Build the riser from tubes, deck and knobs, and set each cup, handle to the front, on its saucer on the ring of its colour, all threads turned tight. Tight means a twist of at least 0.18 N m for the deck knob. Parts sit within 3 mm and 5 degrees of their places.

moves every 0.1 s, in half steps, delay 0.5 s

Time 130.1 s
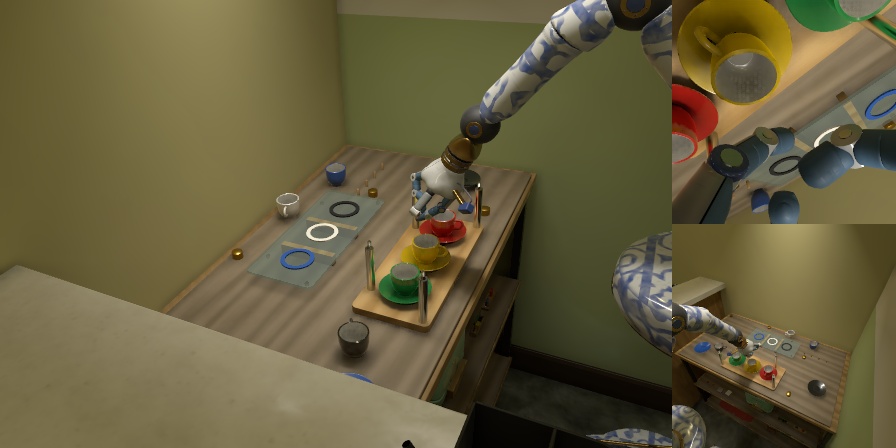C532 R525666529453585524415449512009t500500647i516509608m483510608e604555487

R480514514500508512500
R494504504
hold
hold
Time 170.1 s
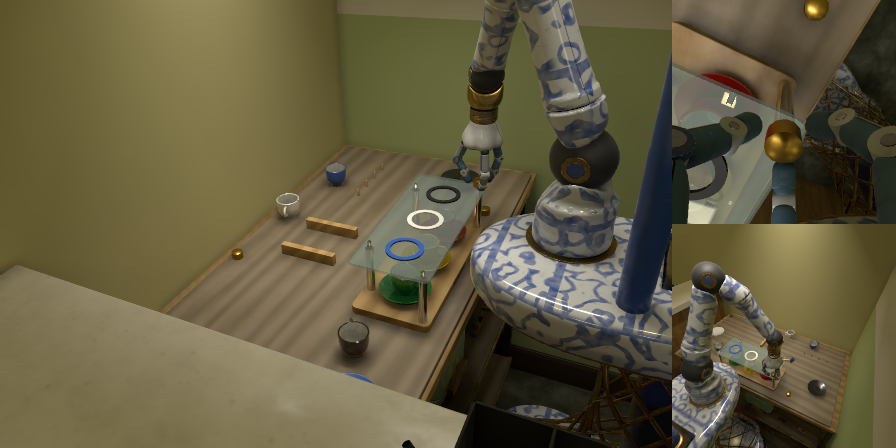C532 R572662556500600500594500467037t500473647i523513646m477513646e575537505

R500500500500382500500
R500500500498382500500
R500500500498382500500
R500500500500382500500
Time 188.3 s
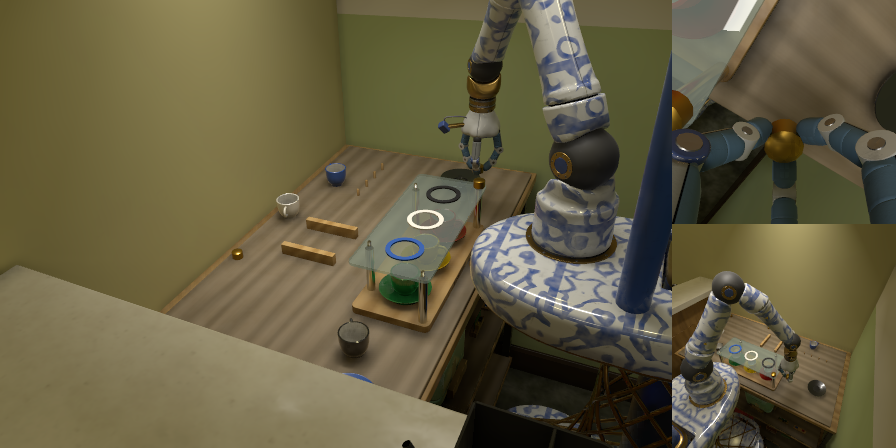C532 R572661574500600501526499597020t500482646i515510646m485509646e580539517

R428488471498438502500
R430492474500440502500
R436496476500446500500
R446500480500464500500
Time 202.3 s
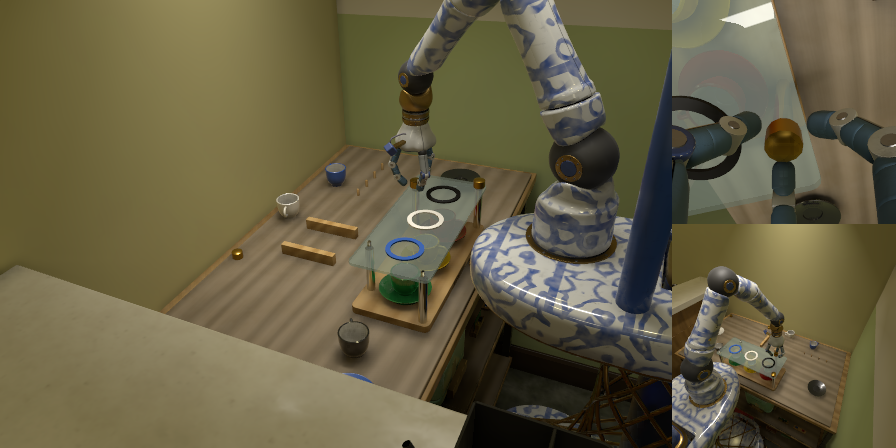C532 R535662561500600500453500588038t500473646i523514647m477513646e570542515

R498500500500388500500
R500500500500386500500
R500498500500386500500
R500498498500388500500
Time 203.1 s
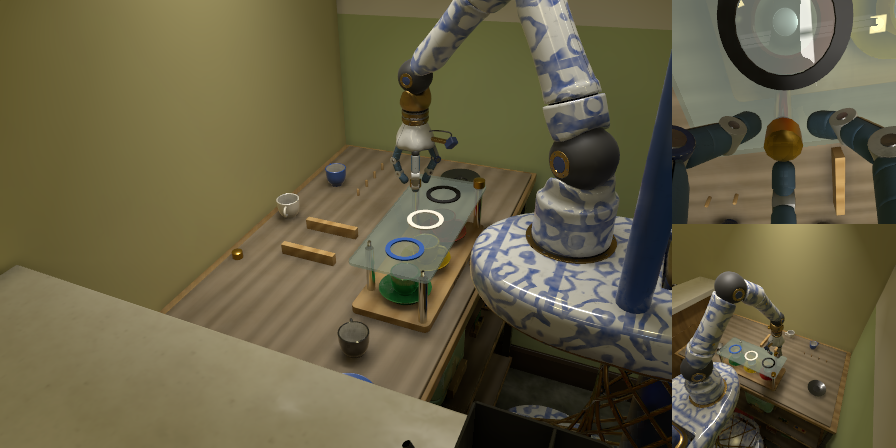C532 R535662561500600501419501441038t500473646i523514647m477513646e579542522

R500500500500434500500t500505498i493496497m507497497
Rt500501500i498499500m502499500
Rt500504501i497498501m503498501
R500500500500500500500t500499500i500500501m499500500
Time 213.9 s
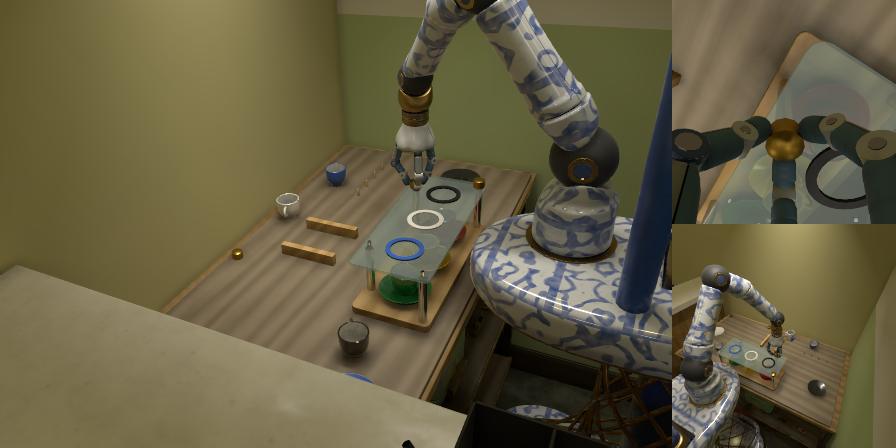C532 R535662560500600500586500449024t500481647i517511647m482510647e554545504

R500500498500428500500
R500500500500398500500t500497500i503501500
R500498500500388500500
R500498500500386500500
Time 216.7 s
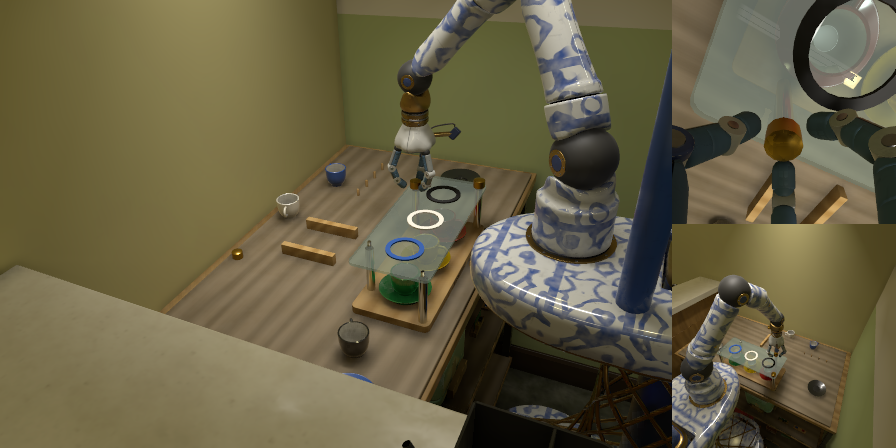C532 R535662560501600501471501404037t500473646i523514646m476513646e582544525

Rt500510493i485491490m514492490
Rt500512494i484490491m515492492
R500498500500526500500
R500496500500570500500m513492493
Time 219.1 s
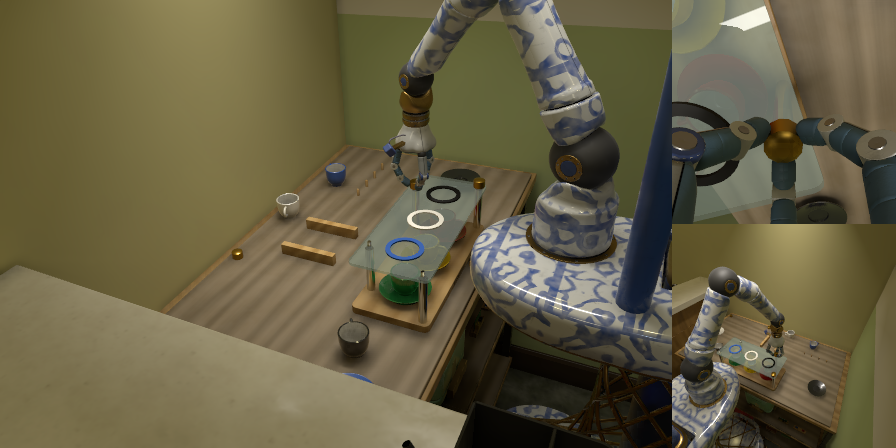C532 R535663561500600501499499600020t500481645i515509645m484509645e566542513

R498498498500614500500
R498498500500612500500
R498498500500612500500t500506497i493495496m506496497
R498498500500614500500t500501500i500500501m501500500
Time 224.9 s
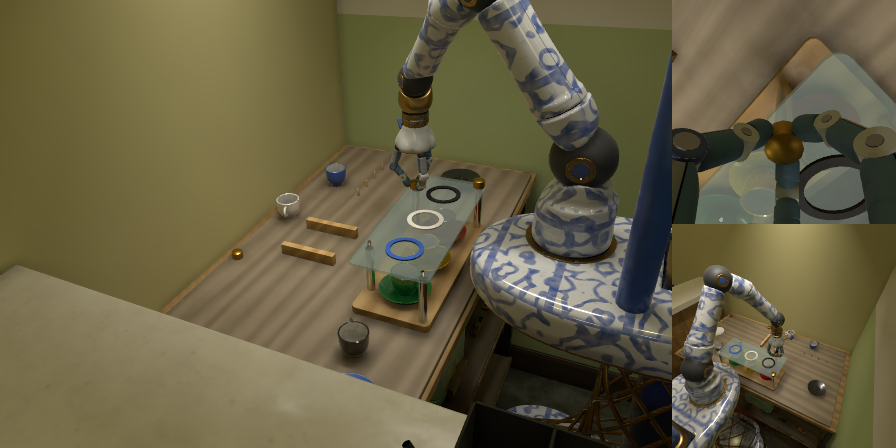C532 R535663561500600500596500472018t500483645i516505645m486511645e556544505

R500500500t500497499i502501499m498502499
Rt500491500i507506500m492504500
Rt500490501i508508501m491503501
Rt500493502i506507502
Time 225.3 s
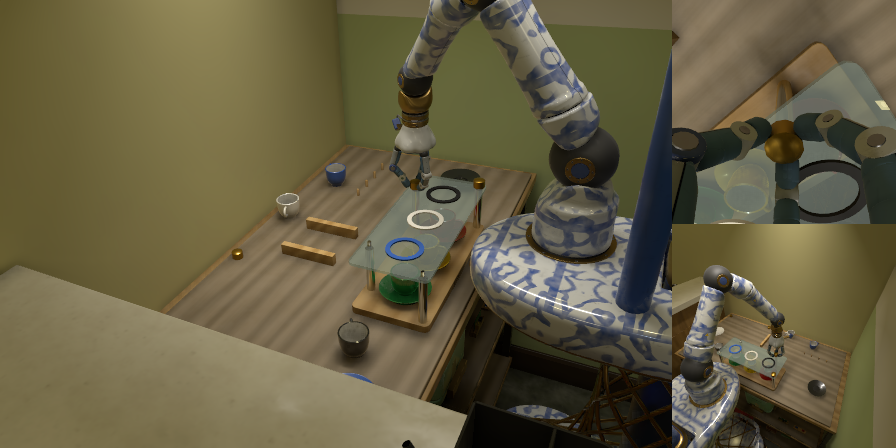C532 R535663560500600500599500490023t500481645i518507646m484512646e557544506

Rm496500501
R500488500i501503501
R500468500
R486460498500496500500i500501500
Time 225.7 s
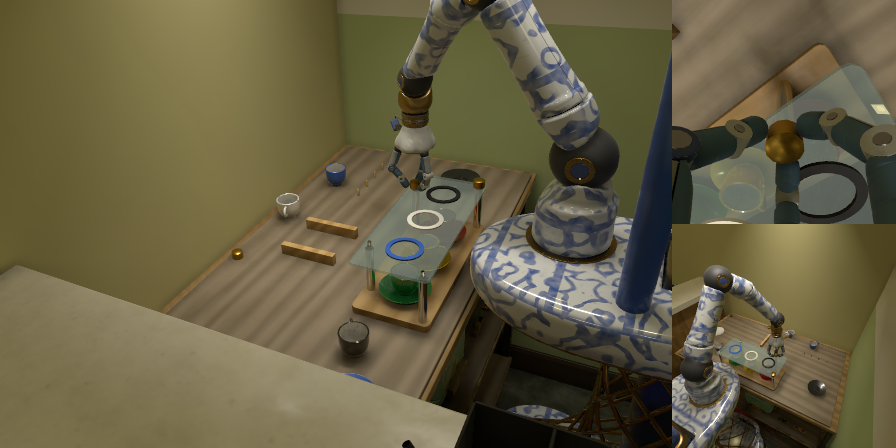C532 R535663560500600500600500491033t500475645i522509645m480514645e557544506

R466464496500488502500
R442476494502470504500
R428488491504450504500
R418498489504438506500
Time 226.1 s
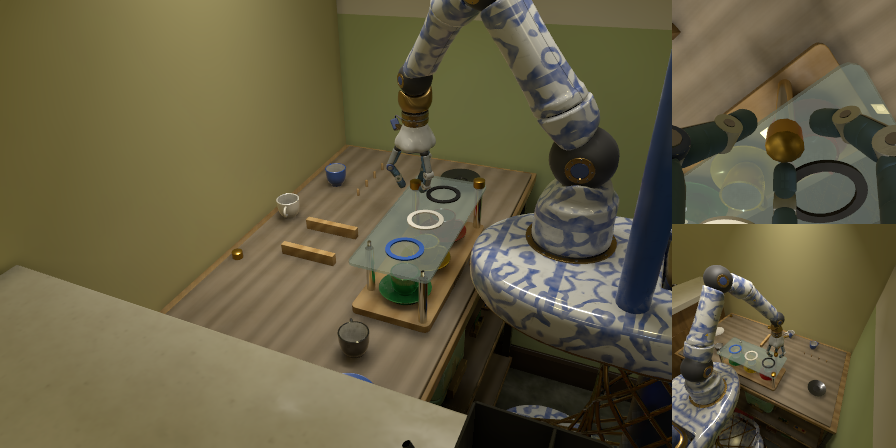C532 R535661560500600500600500491043t500470647i526515647m475515646e559543505

R416506489504434506500
R416510491506432506500
R418514491506432506500
R418516489508434506500
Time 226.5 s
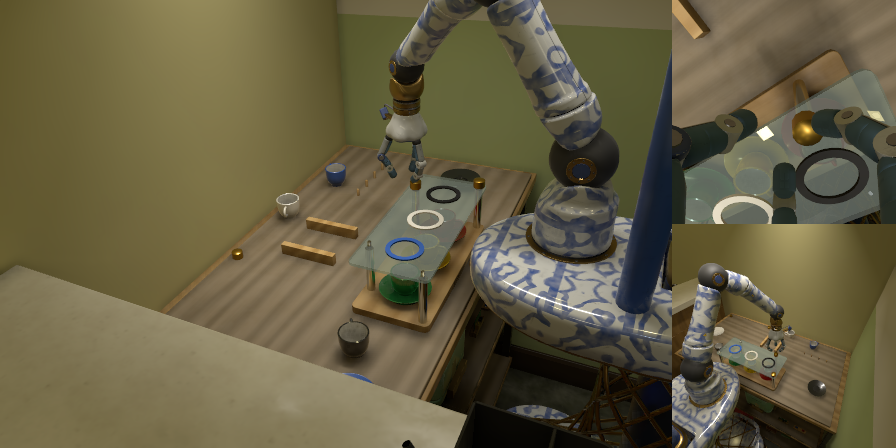C532 R526655559499600501600501507044t500470647i526516647m475515646e558542503

R418518489508434506500
R418518489510432506500
R418520491510432506500
R420520491510434506500
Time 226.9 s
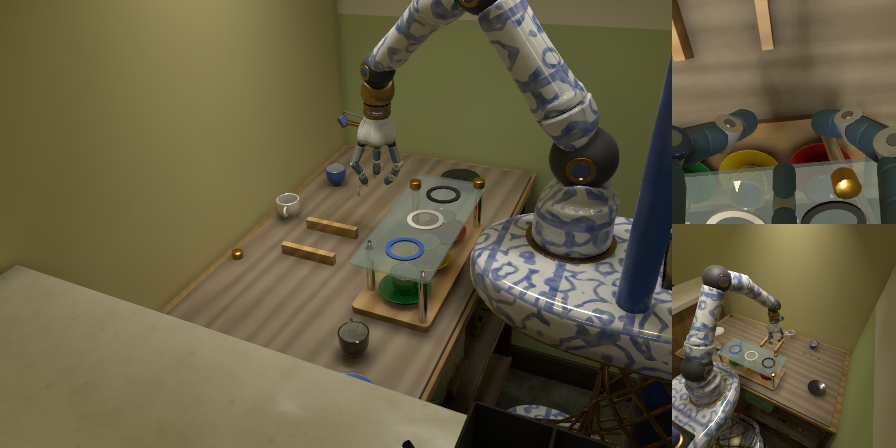C532 R507656557494600503584503554044t500470647i526516647m475515646e553547505

R420522491512434506500
R420524489514434506500
R420524489514434504500
R420524491516434504500
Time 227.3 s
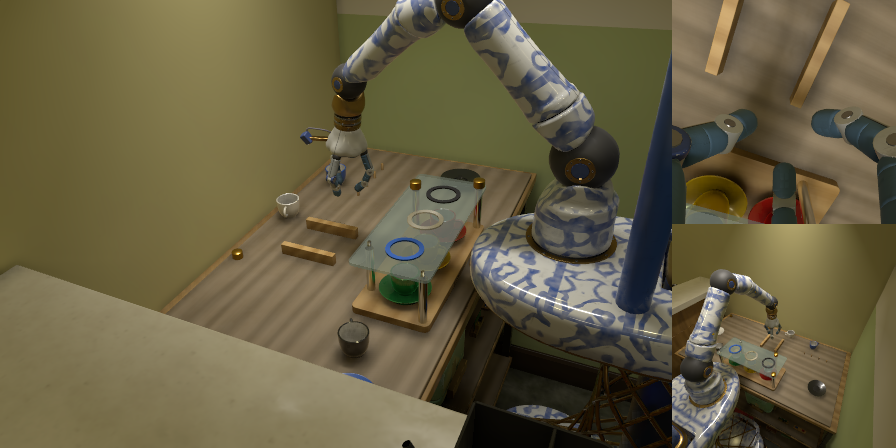C532 R489660555489599505546500589044t500470647i526516647m475515646e546553508

R420526491516434504500
R420526489516436502500
R422528491518436502500
R422530491520434502500
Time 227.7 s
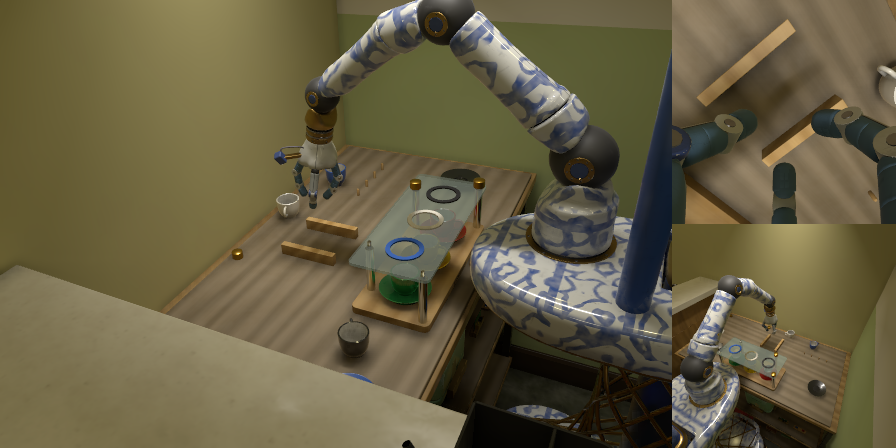C532 R471665553483598507497492600044t500470647i526516647m475515646e539561512

R422530489520434502500
R422534489518440502500
R422536491518444502500
R436536494514460502500
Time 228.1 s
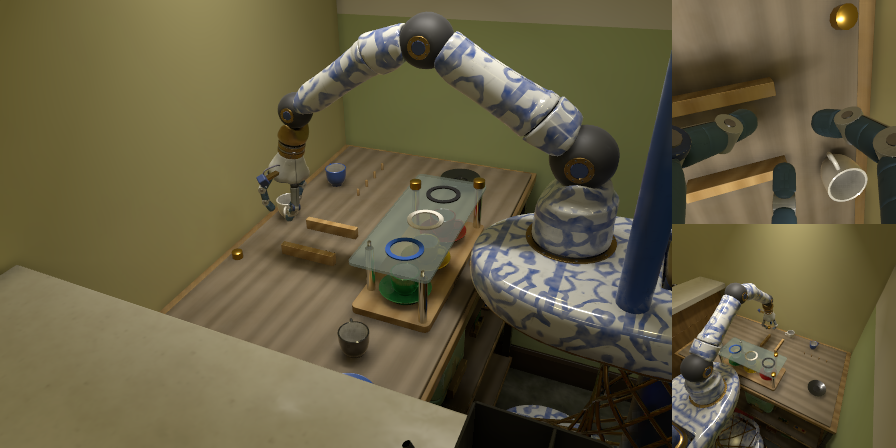C532 R453671551479597509451481585044t500470647i526516647m475515646e531574515

R454534496508478502500
R474522496
R490510500502498502500
hold
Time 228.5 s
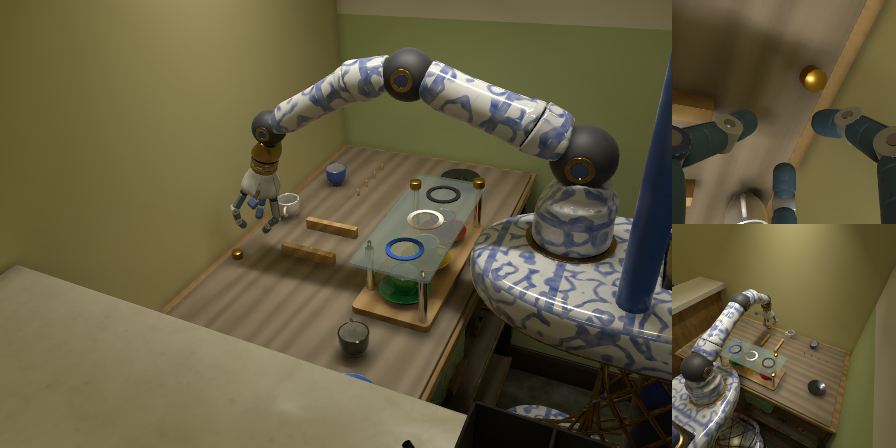C532 R436678549474596511418472549044t500470647i526516647m475515646e523592515

hold
R500500500t500501500i500499500
R498512500500500502500i499499500
R494524500502500504500t500504499i495496499m505497499
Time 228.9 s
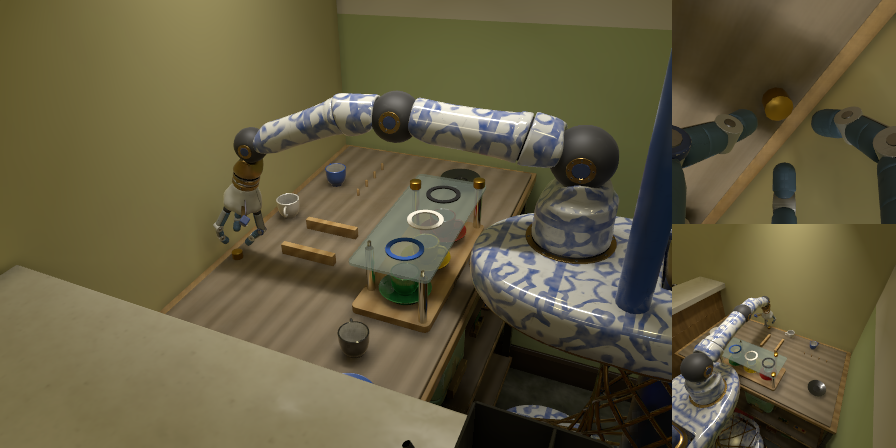C532 R427684548472595512411469535044t500470647i526516647m475515646e519604514

R494536500502500504500t500502500i498499500m501499500
R496538500502500504500i498499500m501499500
R500532500t500505499i494497498m505497498
R500522500t500504500i496498500m503498500
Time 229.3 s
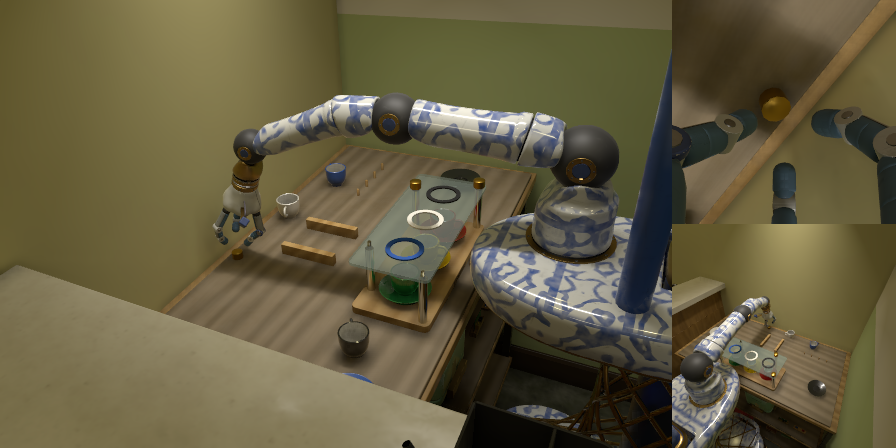C532 R427684548471595512412468534043t500471647i526515647m475515646e519605514

R500516498t500504500
R500510498t500503501i498499501m502499501
R502506498498500498500t500499500i500499500m500500501
R508506496498500496500t500504499i494496498m506497498
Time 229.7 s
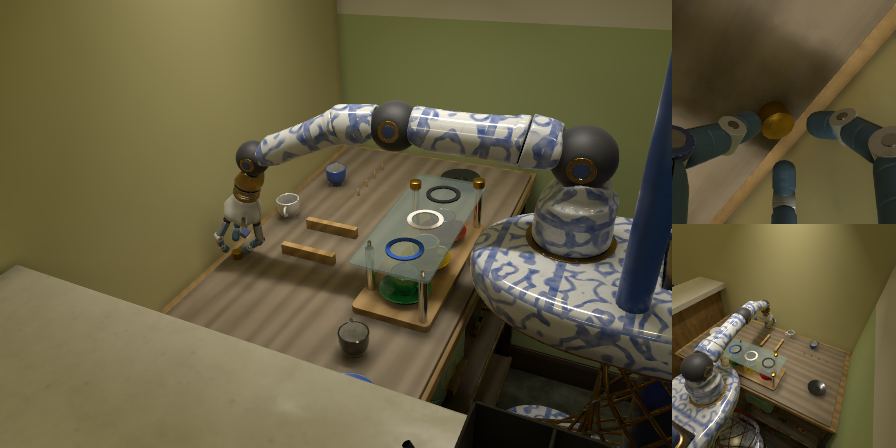C532 R426692548469594513412466534038t500473646i523513646m477514646e519609514

R516506494496500492500t500508497i488493495m511494495
R526502490494500488500t500508497i486492493m513492493
R532502488494500484500i487493494m512493494
R536502486494500480500t500503499i490495496m510495496
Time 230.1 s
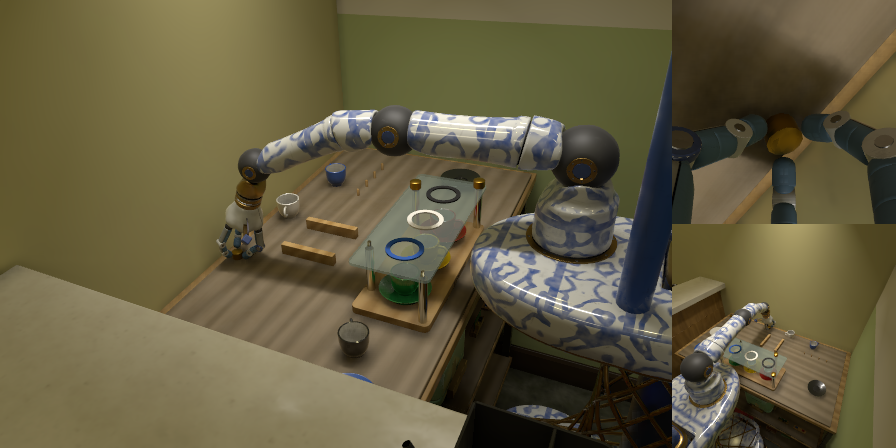C532 R427694548469594513412466534028t500479646i519511646m480512646e519611514

R540504484492500480500i491496496
R540504484492500480500
R538504486492500480500m509496497
R532504488494500484500t500502499i494497498m506497498
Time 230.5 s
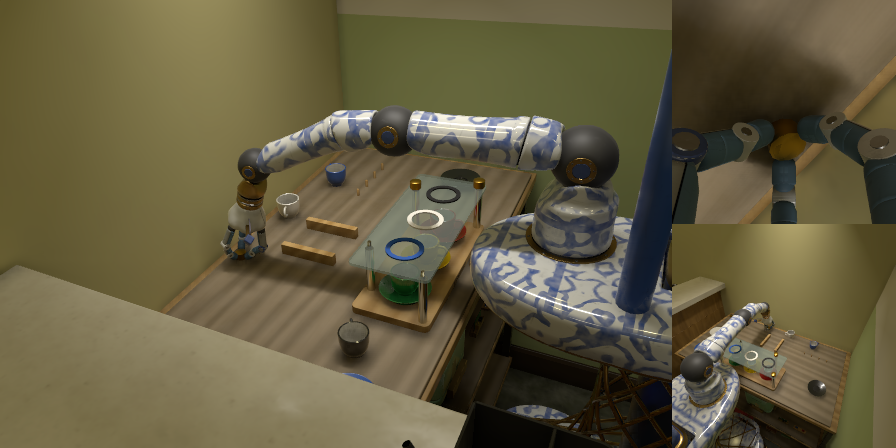C532 R431695547475596510410473535022t500484644i517509645m481510645e519609514

R524504490496500488500t500501499i498499499m502499499
R516504494496500492500t500499500i501500500m499500500
Ri501501500m499500500
Rt500497500i501501500m499500500
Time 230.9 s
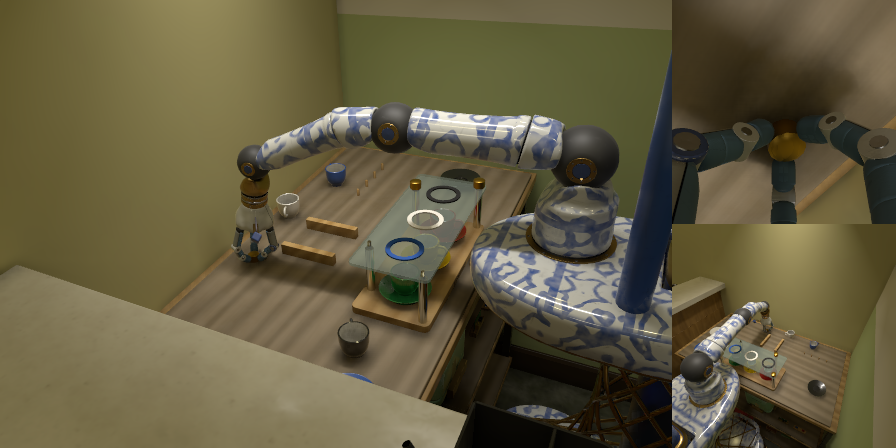C532 R439695543489599506408488536022t500483645i517509645m482510645e519609514

R502498500500500498500i501501500
Rt500498500m499501500
hold
Rt500498502i499500501m501500501
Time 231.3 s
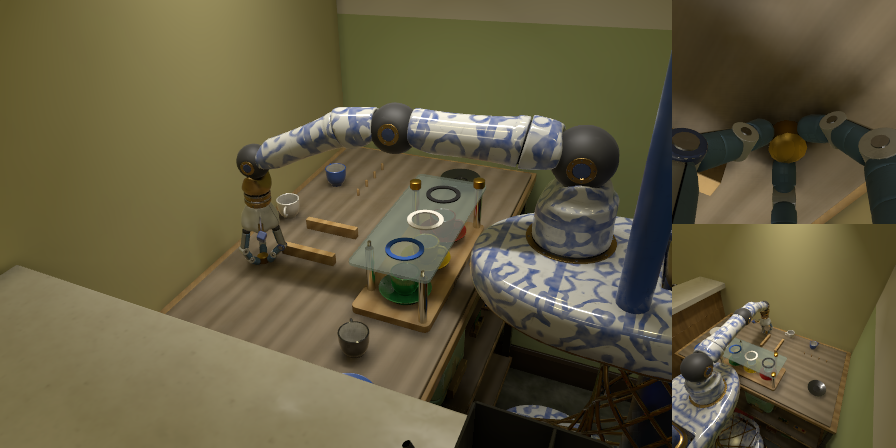C532 R443695542496600503407495536024t500483644i518509646m480511645e519609514

R496500502500500502500t500500502i497499501m506497501
R494500502502500504500t500501502m507496501
R496500502t500504500i496498500m504498500
Rt500505500i499500500m499500500
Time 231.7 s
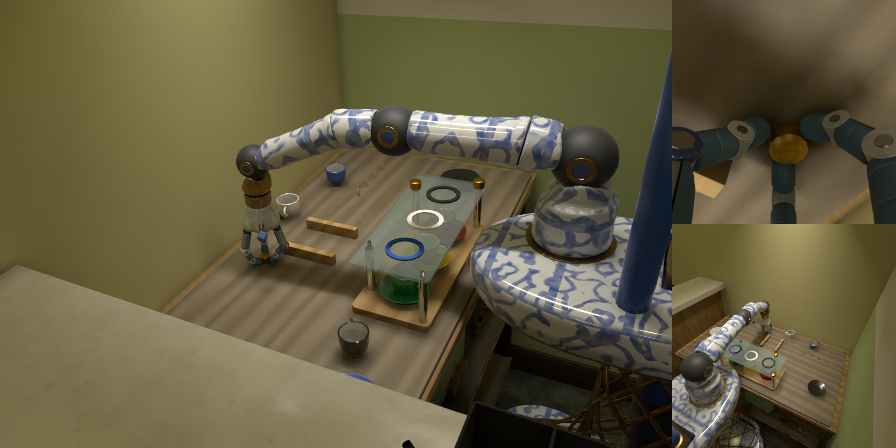C532 R444696542497600502407496536028t500480644i520510646m479512646e519610514

Rt500504498i494497497m506497497
Rt500508496i487493493m514492493
Rt500513493i481489489m521488488
Rt500514493i481489489
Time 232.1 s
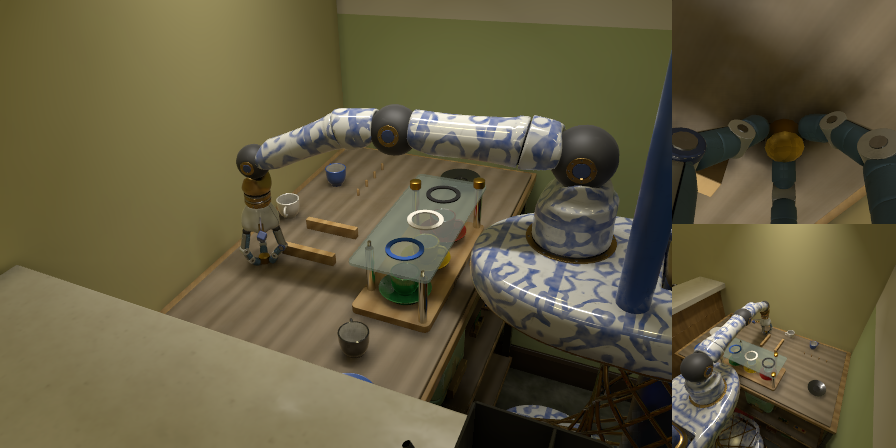C532 R443695542495600503407495536024t500480647i518510647m483510647e519609514

R500496500i481491490
R502478500i482491490
R508456496500494500500m520490489
R524438484500478500500
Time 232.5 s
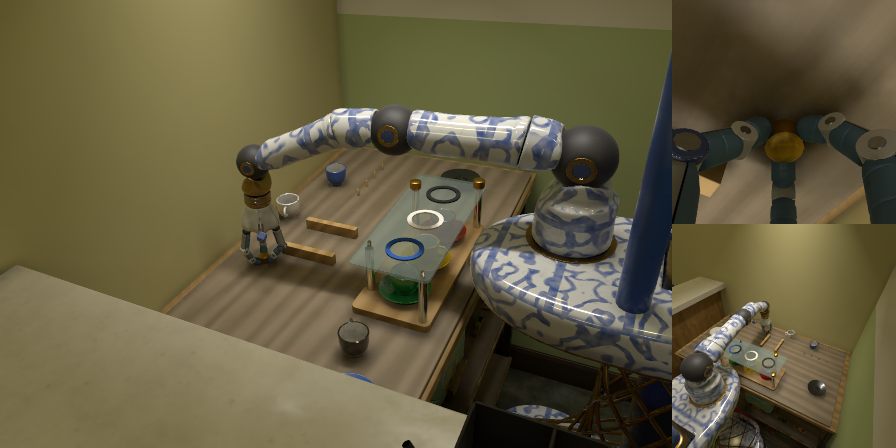C532 R443696542496600503407495536021t500482646i516508646m484509646e519610514

R542430472500460498500
R558432464502444498500
R564442458502436496500
R568450454502432496500e552408504
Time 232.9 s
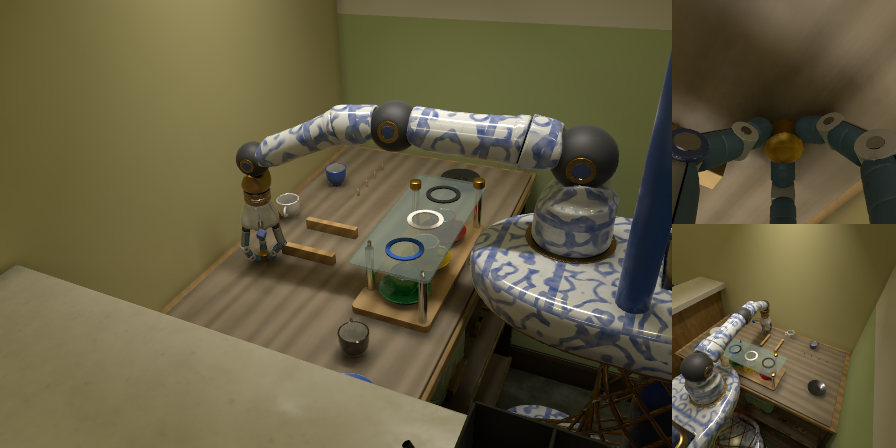C532 R443691542495600503406494535020t500482646i516508646m484508646e519604514

R570454452502432496500
R572458453502432496500
R572462449500432494500
R572464447500432494500
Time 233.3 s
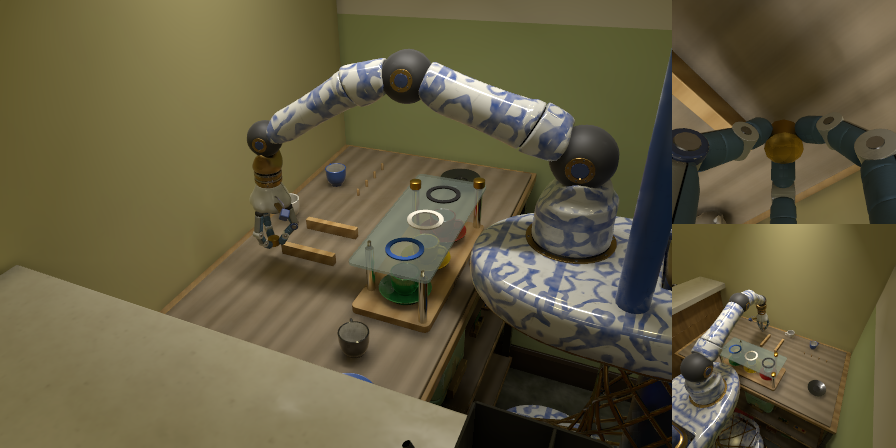C532 R454677535495600503400495497020t500482646i516508646m484509646e528578514

R572466449500430496500
R572468447500430496500i481492490
R572472445500432496500
R572474445500432496500
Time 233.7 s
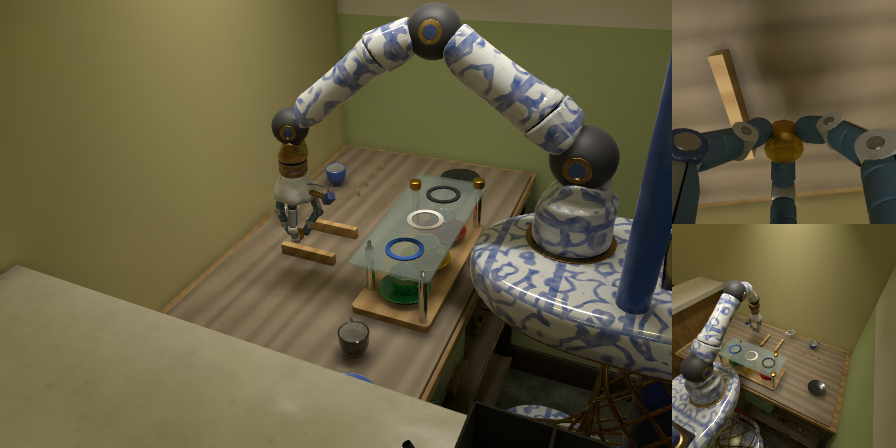C532 R470669524496600502414498449020t500482646i516508646m484509646e540561513

R572474445500432496500
R570474442500432496500
R570476440500432496500
R570478440500430496500
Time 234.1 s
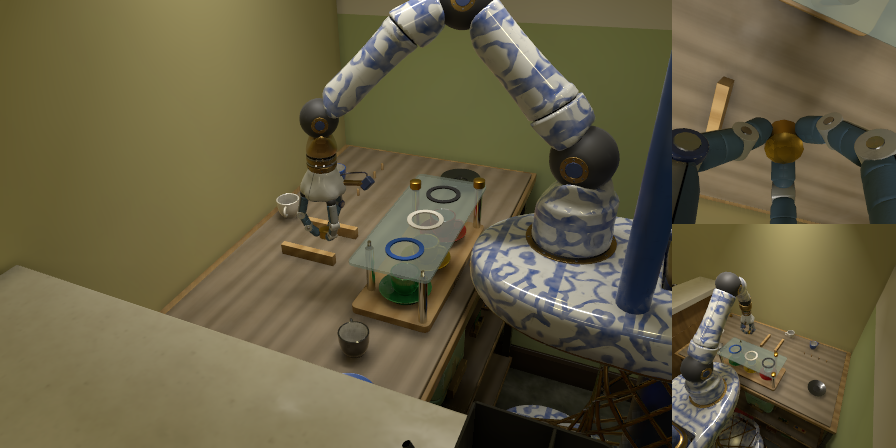C532 R485662512497600502451500413020t500482646i516508646m484509646e552550511

R570478440500430498500
R570480438498432498500
R568482436498434496500
R566488436498438496500
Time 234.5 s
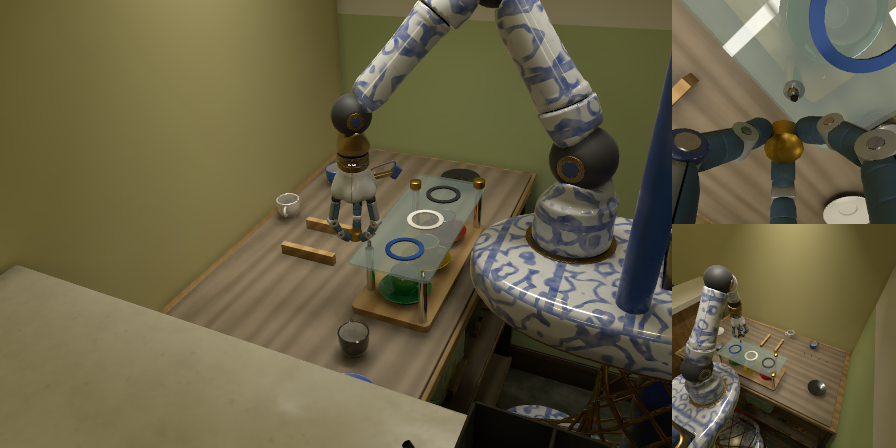C532 R501657499498600502500502400020t500482646i516509646m484509646e564541506

R560492438500448498500
R546500450498468498500
R530508464498484498500
R512508482
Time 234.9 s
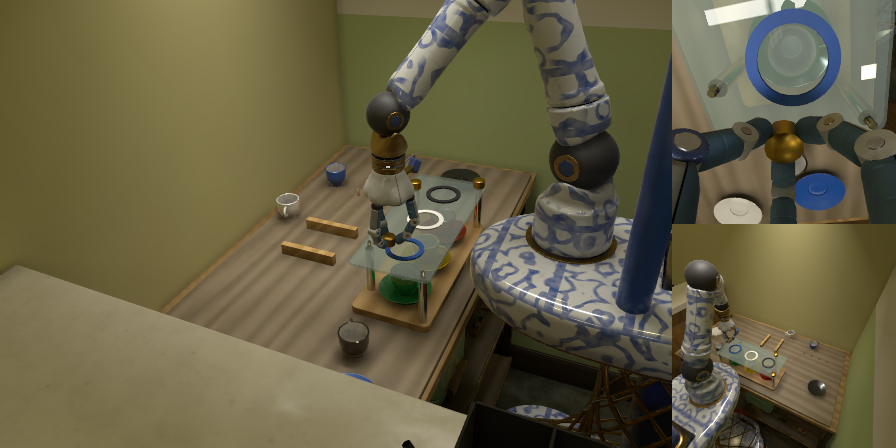C532 R516652486499600501548502413020t500482646i516509646m484509646e575535498

hold
hold
hold
hold
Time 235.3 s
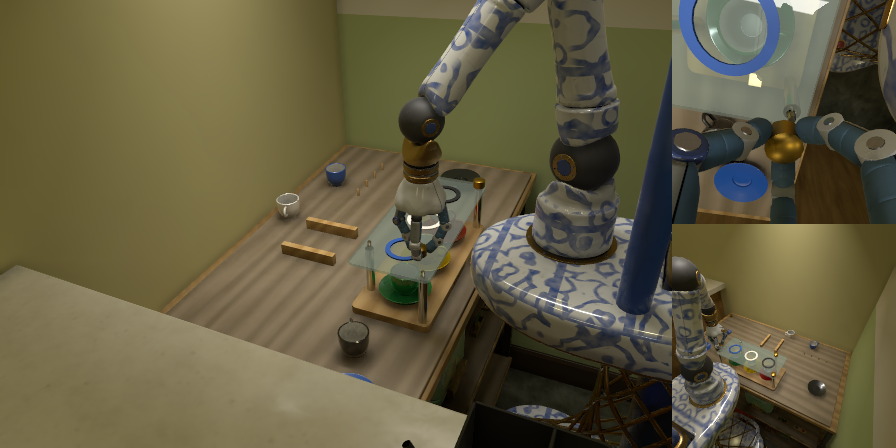C532 R527653475499600501570501428020t500482646i516509646m484509646e582532489

R500516500
R498534502
R498536502
R500528500
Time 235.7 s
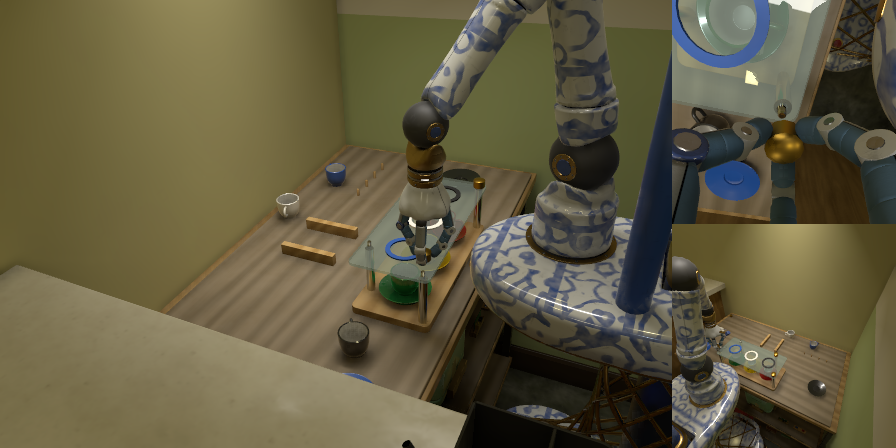C532 R527653475500600501570501429020t500482646i516509646m484509646e582532489

R502520498
R500516500
R500510500
hold
